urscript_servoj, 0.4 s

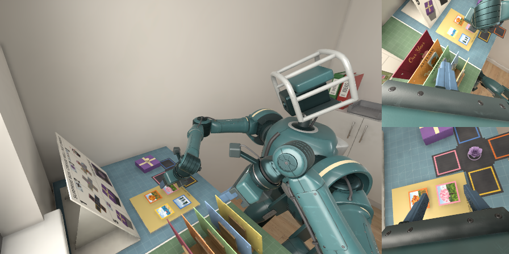R joints 91 6 -91 79 -117 116 131, 524 -72 57, 27 -54 -80, -90 -44 -1, 76. L joints 74 59 -28 120 -82 101 14, 407 225 245, 43 -41 -80, -70 -71 -1, 0. Torso joints 247. Base. Camera 576 592 624, -18 -89 -42, -98 18 3
servoj([1.5847, 0.1013, -1.5806, 1.3734, -2.0356, 2.0172, 2.2796]) # right
rq_move(78) # right
servoj([1.3001, 1.0313, -0.4857, 2.0940, -1.4226, 1.7561, 0.2485]) # left
rq_move(255) # left
set_torso([0.247])
set_base([0.000, 0.000, 0.0000])

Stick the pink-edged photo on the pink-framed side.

servoj([1.6086, 0.1189, -1.6664, 1.3828, -1.9882, 1.9402, 2.3037]) # right
